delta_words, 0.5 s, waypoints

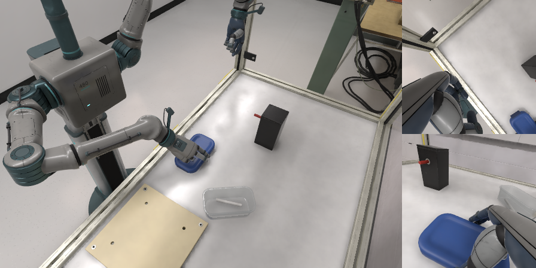R -10 759 587, 25 88 40, 84 0 -54, 92, tips 15 -4 122, 24 103 119, 6 102 123, -8 29 70, -17 30 61. L 129 539 908, -41 57 -71, -31 -82 -49, 10, tips 18 -27 104, 18 -68 105, 6 -36 86, -9 -31 79, -18 -32 70. Camera 1715, 1 75 66, 100 -2 0

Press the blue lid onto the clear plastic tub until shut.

R right 6 up 30 near 11 cw 3 close 15t501526500i499488503m500485501r500499494l501501496 L right 0 open 1t500500501i500500500m500500500r500500500l500500501
